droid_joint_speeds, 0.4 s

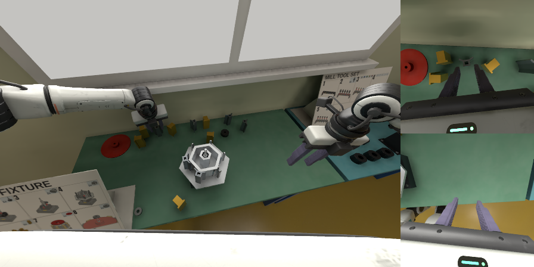R joints 84 78 -90 122 -94 85 -136, 362 -344 174, 1 0 -100, 0 -100 0, 52. L joints 88 35 -112 87 -112 64 -94, 579 228 89, 32 13 -94, 40 -92 0, 40. Torso joints 401. Base. Head 1 52. Camera 145 1 603, 62 1 -79, 2 -100 0

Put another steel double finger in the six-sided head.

[0.00, 0.00, 0.00, 0.00, 0.00, 0.00, 0.00, 0.60, -0.16, -0.11, -0.02, -0.26, -0.04, -0.13, -0.07, 1.00, 0.000, 0.000, 0.000, 0.000, 0.00, 0.00]
